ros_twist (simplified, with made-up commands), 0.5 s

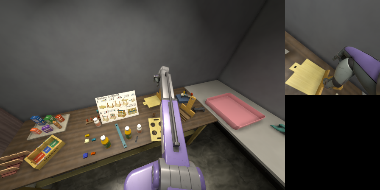R 801 -260 283, -7 2 -100, 100 2 -7, 42, tips 15 6 122, 15 89 122, 6 36 86, -9 31 78, -18 32 70. Base. Camera 36 144 897, 70 -23 -67, -31 -95 0

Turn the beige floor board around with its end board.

twist: {linear: {x: -0.009, y: 0.118, z: -0.197}, angular: {x: -0.19, y: -0.03, z: 0.02}}
gripper: {position: 0.042}
thumb: {thumb_x: 0.000, thumb_y: 0.000, thumb_z: 0.000}
index: {index_x: 0.000, index_y: 0.000, index_z: 0.000}
middle: {middle_x: 0.000, middle_y: 0.000, middle_z: 0.000}
ring: {ring_x: 0.000, ring_y: 0.000, ring_z: 0.000}
little: {little_x: 0.000, little_y: 0.000, little_z: 0.000}
cmd_vel: {linear: {x: 0.000, y: 0.000}, angular: {z: 0.000}}
